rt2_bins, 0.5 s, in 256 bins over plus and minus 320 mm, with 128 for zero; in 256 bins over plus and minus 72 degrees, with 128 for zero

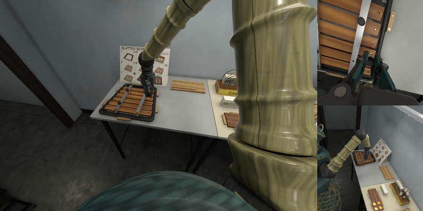R 724 -154 101, 0 -1 -100, -48 -88 0, 18. Base. Head -18 45. Camera 128 -26 592, 67 -22 -71, -31 -95 0

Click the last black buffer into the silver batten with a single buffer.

0 119 156 120 128 128 128 255 128 128 128 128 128
